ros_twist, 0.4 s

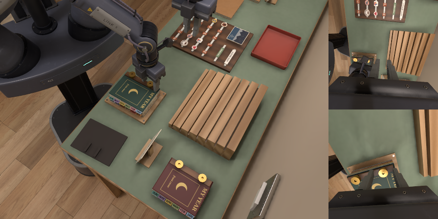R 343 213 879, 0 0 -100, 98 20 0, 51. L 382 346 1089, 0 0 -100, 91 41 0, 18. Base. Camera 827 -42 1654, -41 26 -87, 56 83 -1

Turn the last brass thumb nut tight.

right_twist: {linear: {x: 0.012, y: -0.029, z: 0.167}, angular: {x: 0.00, y: 0.00, z: 0.00}}
right_gripper: {position: 0.051}
left_twist: {linear: {x: 0.000, y: 0.000, z: 0.000}, angular: {x: 0.00, y: 0.00, z: 0.00}}
left_gripper: {position: 0.018}
cmd_vel: {linear: {x: 0.000, y: 0.000}, angular: {z: 0.000}}
